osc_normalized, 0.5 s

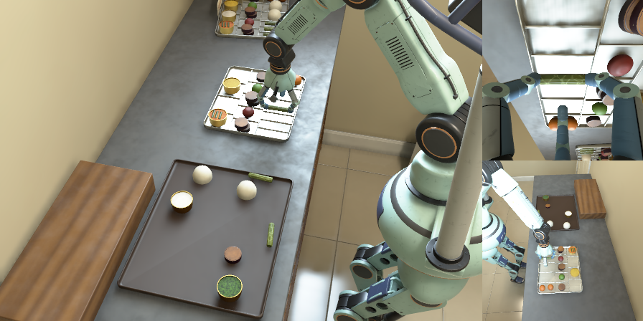R 458 -199 54, 2 -16 -99, 94 -34 8, 66, tips 0 -43 146, 36 22 146, -32 19 146. Base. Camera 55 933 1067, 29 -62 -73, -91 -42 -1

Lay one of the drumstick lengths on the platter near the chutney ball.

[0.003, 0.000, -0.134, -0.018, 0.007, -0.002, 0.29, 0.000, 0.000, 0.000, 0.000, 0.000, 0.000, 0.000, 0.000, 0.000, 0.000, 0.000, 0.000]
